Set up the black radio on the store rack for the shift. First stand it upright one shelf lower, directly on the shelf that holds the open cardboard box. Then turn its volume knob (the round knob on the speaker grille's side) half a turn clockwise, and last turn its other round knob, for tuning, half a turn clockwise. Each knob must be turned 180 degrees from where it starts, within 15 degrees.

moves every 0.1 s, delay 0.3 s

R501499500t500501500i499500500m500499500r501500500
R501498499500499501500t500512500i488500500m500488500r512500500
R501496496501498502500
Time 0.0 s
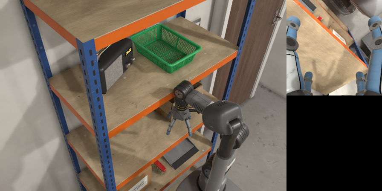C544 R542770476500600500425500434126t500427623i572500623m500572623r428500623e592733434

R502493492503497504500t500511499i489500499m500489499r511500499
R503490487504494506500t500507499i490500499m500490499r510500499
R504486482505491508500t500506500i489500500m500489500r511500500
R504482478506490510500t500505500i495500500m500495500r505500500
R504482478507490510500t500505500i495500500m500495500r505500500
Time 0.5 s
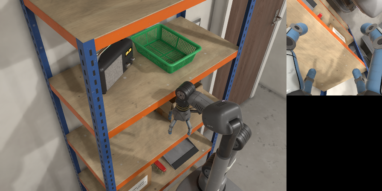C544 R542767472495600503428498430104t500441623i558500623m500558623r442500623e596733431

R503485481506491508500t500507500i496500500m500496500r504500500
R502489487505494505500t500500501i493500500m500493500r507500500
R501493492503496503500t500512500i476500497m500476497r524500497
R501496496501498502500t500502500i499500500m500499500r501500500
Rt500504500i496500500m500496500r504500500
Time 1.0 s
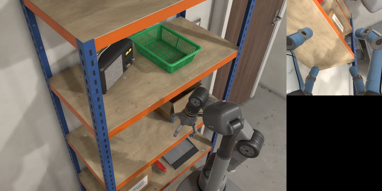C544 R543759462478597512441497419087t500449623i549500623m500549623r451500623e608737426

Rt500497500i511500501m500511501r489500501
hold
hold
hold
hold
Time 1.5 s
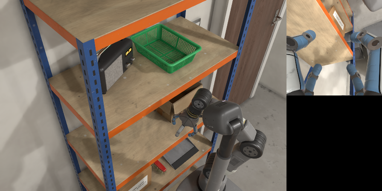C544 R543758461476596513443497418080t500452624i545500623m500545623r455500623e609737426

R501499501
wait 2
R501499500
R501497500
R501493500e500495500
R501488501e501489500
R501483501e501483499
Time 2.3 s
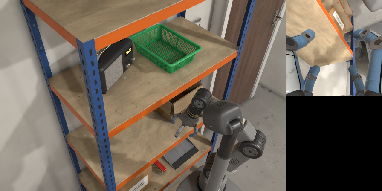C544 R543758461476596513443497418083t500452624i548500623m500548623r452500623e609737426

R501479501e500480500
R501475500e499479501
R501476500e499479501
R500479501e500480500
R500480501e500480500
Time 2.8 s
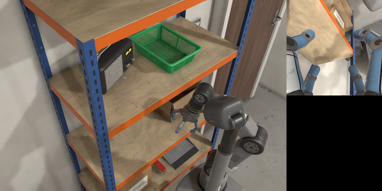C544 R543748461476596513443497418083t500452624i548500623m500548623r452500623e608728426

R501479500e501480500
R501478500e501480500
R501480501e501480499
R501480501e501479499
R501478501e501479500
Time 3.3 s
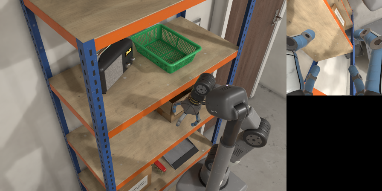C544 R543735461476596513443497418083t500452624i548500623m500548623r452500623e608717427

R501478500e500479500
R500478500e500479500
R500479501e501479500
R501480501e501479499
R501479500e501479499
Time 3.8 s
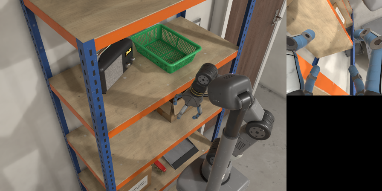C544 R543725461476596513443497418083t500452624i548500623m500548623r452500623e608706427

R501478500e501479500
R501479501e501479500
R501480501e501479499
R501482501e502480499
R501487500e503482498
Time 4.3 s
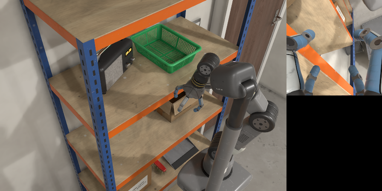C544 R543714461476596513443497418083t500452624i548500623m500548623r452500623e608694426

R501493500e503489499
hold
hold
hold
hold
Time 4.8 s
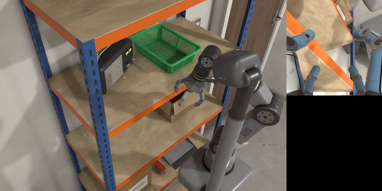C544 R543708461476596513443497418083t500452624i548500623m500548623r452500623e609687426

hold
R498496503501498501500
R494494505503497503500
R488490509505495505500
R482486513507492507500
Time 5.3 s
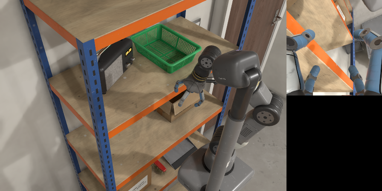C544 R542707462475596513444497417083t500452624i548500623m500548623r452500623e609687426

R475483517510489509500
R469480520513487510500
R467478522515487511500
R466477523515487511500
R466477523516487511500
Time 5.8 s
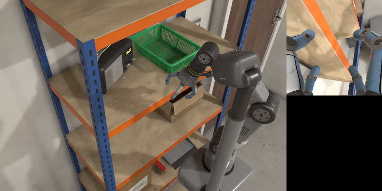C544 R530700469460589522458503409083t500452624i548500623m500548623r452500623e605685428

R466477523517488511500
R465478523518488510500
R465479523519489509500
R465479523520490509500
R465479522520490509500
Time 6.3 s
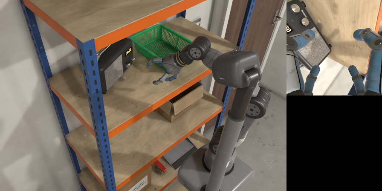C544 R510689481437571533478525406083t500452624i548500623m500548623r452500623e597683432

R466480522519491508500
R468481521519492508500
R472484518517494507500
R478486515514496505500
R486490510510497503500
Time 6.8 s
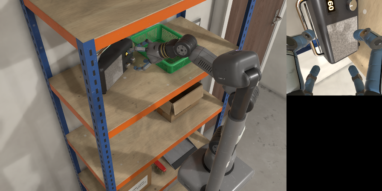C544 R490678492421546541488555417083t500452624i548500623m500548623r452500623e588682437

R492494506506498503500
R498497502
hold
hold
hold
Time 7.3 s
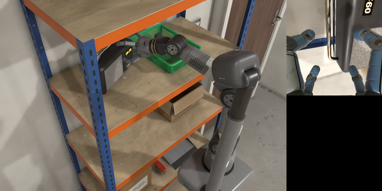C544 R482674497417534544489566426083t500452624i548500623m500548623r452500623e583682440

hold
hold
hold
R502498500
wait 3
R496499505t500505500i495500500m500495500r505500500
R488498510
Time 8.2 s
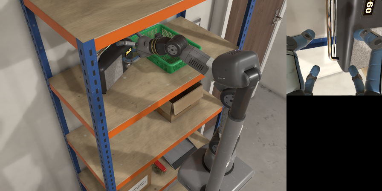C544 R482673497417534544488566426083t500452624i548500623m500548623r452500623e583682440

R481498515
R477498518500501500500t500505500i495500500m500495500r505500500
R476500518t500505500i495500500m500495500r505500500
R477503516t500505500i495500500m500495500r505500500
R481504512t500505500i495500500m500495500r505500500
R484504510t500506500i495500500m500495500r505500500
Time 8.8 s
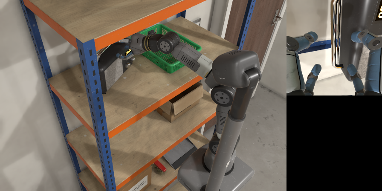C544 R471673504417535544488566426070t500459624i542500623m500542623r458500623e571684448

R489503507t500506500i495500500m500495500r505500500
R492502505t500506500i495500500m500495500r505500500
R495500504t500506500i494500500m500495500r506500500
R497501503t500506500i494500500m500494500r506500500
R499501502t500506500i494500500m500495500r506500500
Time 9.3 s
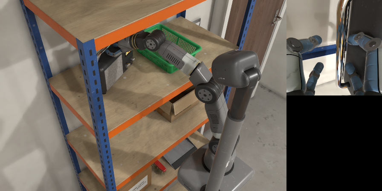C544 R462676509417535544488566426056t500466624i536500623m500536623r464500623e562688453

R500501501t500506500i494500500m500495500r506500500
R501501501t500506500i494500500m500495500r506500500
R501501501t500506500i494500500m500495500r506500500
R502501500t500506500i494500500m500495500r506500500
R502501500t500506500i494500500m500495500r506500500
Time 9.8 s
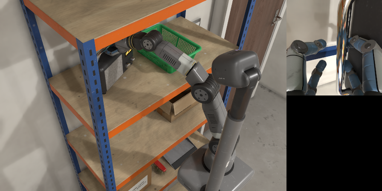C544 R460677510417534544488566426039t500475624i528500623m500528623r472500623e560689454

R503497500t500506500i494500500m500495500r506500500
R504493499t500506499i494500499m500495500r506500499
R505488498t500506500i494500500m500495500r506500500
R506485497t500506500i494500500m500495500r506500500
R506485497t500505500i499500500m500499500r505500500
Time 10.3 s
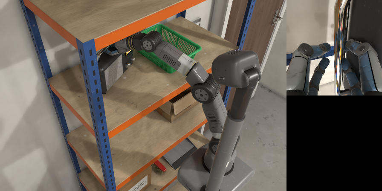C544 R460677510417534544488566426023t500484624i520500624m500520623r480500624e560689454

R508484497t500506500r506500500
Rt500506500i498500498r506500500
Rt500505500m500498499r506500500
Rt500504500m500498499r506500500
Rr507500499
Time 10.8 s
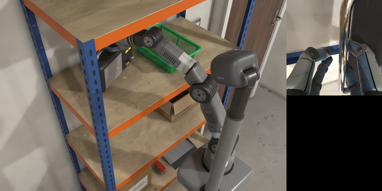C544 R461672510417534544488566426015t500493624i521500625m500520624r488500624e559690455

Rt500503498i494500498m500494498r505500497
R504496498t500505497i492500497m500491497r507500496
R505496496500501500500r507500495
R506496493500502500500m500493497
R509495488500503500500r506500496
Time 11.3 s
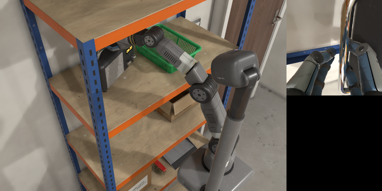C544 R461672510417534544488566426011t500496624i520500624m500520624r491500625e559690455

R513494483501505500500t500503498
R516493477501507501500
R517493472500509501500r505500497
R519492467500511500500
R521492463500512500500t500502498
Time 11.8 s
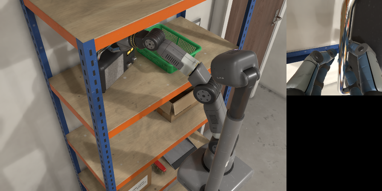C544 R464671504420533550483567428008t500497623i519500623m500518623r491500623e565686448

R523492461500512501500
R525492461500511501500
R527493461500509501500
R528494461500507500500
R529496461500505500500r504500498
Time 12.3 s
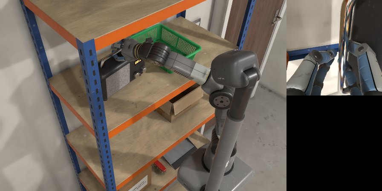C544 R474669485431531565468567433008t500497622i519500623m500518623r491500623e575683440

R529497460
R530498460500502499500
R530499460
R529501461
R527503464499500499500
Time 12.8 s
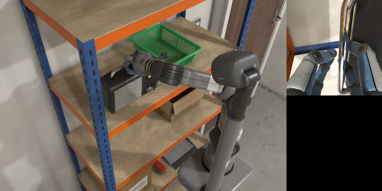C544 R489667464436530571461567437008t500497622i519500623m500518623r491500623e585682438

R523509469
R518515475498500498500
R512521482498500497500t500502499r504500498
R508527488497500497500
R504535495497500497500
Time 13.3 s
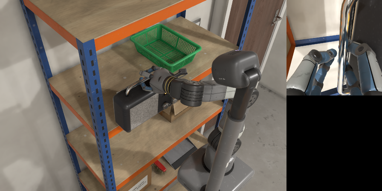C544 R503670445437530572460567437008t500497622i519500623m500518623r491500623e590682441

R502540501497500497500r503500498
R502543505497500497500
R503544506t500501498
R505545506498501498500
R507545506
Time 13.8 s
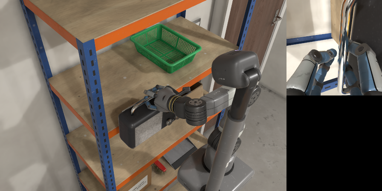C544 R505692442438536570464566434008t500497622i519500623m500518623r490500623e593683445

R509545506499501499500
R510545507499502499500
R510544507
R510544506499501499500
R508544507499502499500
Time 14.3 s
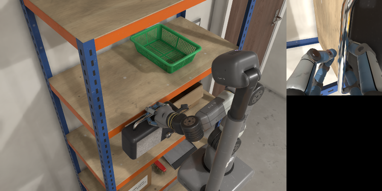C544 R508718445440538571463565434009t500496621i519500623m500518623r491500623e596683446

R505542508499503500500
R501540510499504500500
R495537512499505499500
R488533514499506499500
R483529516500507500500
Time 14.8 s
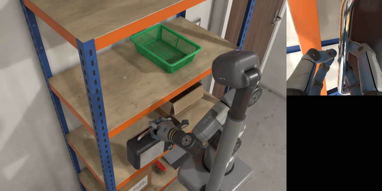C544 R510741449443538573461565435009t500496621i519500623m500518623r491500623e589682441

R477526518500508500500
R472524520499510500500
R469522521499510500500
R468521521499510500500
R470520520499510500500
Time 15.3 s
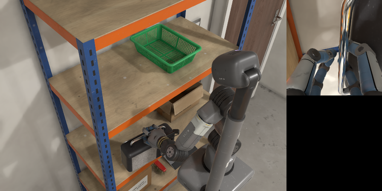C544 R500760458453538580453566441009t500496621i519500623m500518623r491500623e565686430

R473518518499509500500
R477516516500507500500
R481514513500506500500
R486511510499504500500
R491509508499502500500
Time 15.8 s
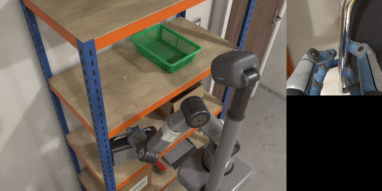C544 R483773469469539587443565450009t500496621i519500623m500518623r491500623e542698430

R496508505500501500500r502500498
R499507503
R501505502
R501504502r503500499
R502503501
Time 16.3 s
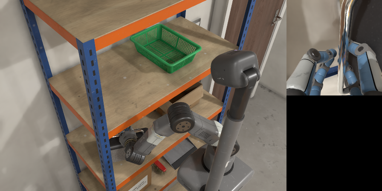C544 R477781474474538589440566454009t500496621i519500623m500518623r490500622e535705431

R502503501499500500500i495500498
hold
R501501500
hold
hold
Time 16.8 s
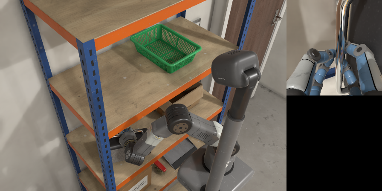C544 R477784475474539588440565454004t500496621i514500622m500514621r490500623e533707431

hold
Rt500498501i499500502m500499502r499500501
hold
Rr500500501
Ri496500501m500496501
Rt500501500i495500500m500496500r503500500
Rt500496501i495500500m500495500r499500500
R502498500t500487501i507500500m500507500r491500500
R502497500t500477500i522500498m500522499r479500499
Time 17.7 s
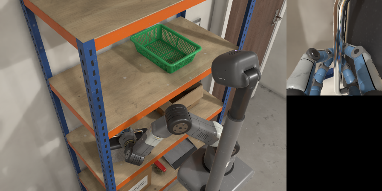C544 R476784475474539588440565454004t500494622i511500624m500511623r489500624e533707431

R502496500t500470500i537500496m500537497r470500500
R502495500t500476500i528500499m500528499
R502493499i515500500m500515500r485500500
R503495496i507500501m500507501r494500499
R503496491t500499500i503500501
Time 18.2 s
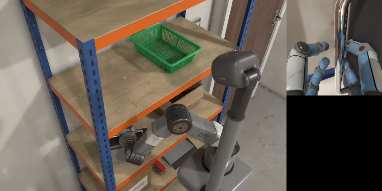C544 R477783475474539588440565454049t500469623i531500622m500531623r469500624e534706431

R504496486i500500501m500500501
R506497481m500499500
R508498477i498500500r501500500
R509499476501500499500
R509503480503498495500m500499500
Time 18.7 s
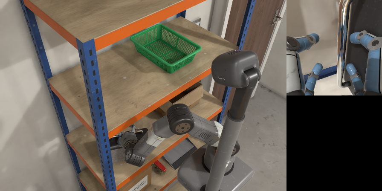C544 R478781471474539588440565454068t500460623i541500623m500541623r459500623e536705428

R508508485506496489500
R507513490508494485500
R508517494510493482500
R508518496511493480500
R508518496512493479500
